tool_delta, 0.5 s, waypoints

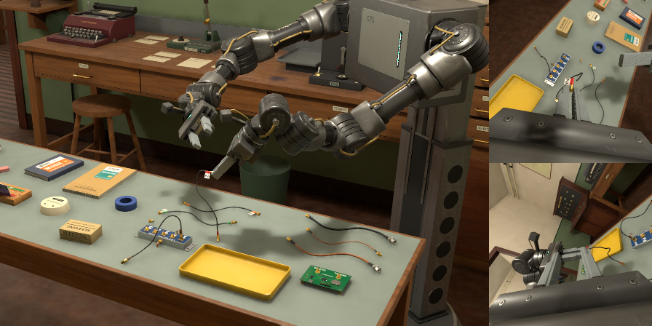R -96 615 1575, 18 4 -98, -58 81 -8, 38. L -53 670 1485, -63 77 9, 14 0 99, 7. Camera 849, 1 40 92, 100 -2 0

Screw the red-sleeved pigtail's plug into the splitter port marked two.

R500500500 L500500500500500500497
